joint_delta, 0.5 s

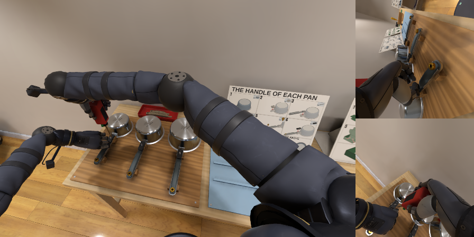R joints 91 -11 -94 52 58 -82 84, 655 102 1017, -2 1 -100, 95 -32 -2, 35, tips 19 28 124, 20 79 125, 4 78 125, -13 75 122, -28 83 110. L joints 54 28 -56 54 108 -70 -130, 632 130 844, 44 -37 -82, 56 83 -6, 0, tips 17 -38 107, 18 -57 108, 7 -43 74, -10 -40 66, -21 -39 59. Torso joints 722. Base. Head -23 46. Camera 125 -32 1435, 64 -27 -72, -39 -92 0

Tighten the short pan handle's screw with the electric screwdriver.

R487461500417496527465485t501538483i499476495m501488497r501495499l500500500 L500501500502500501501500t500500500i500500500m500500500r500500500l500500500 B500500500 E500500
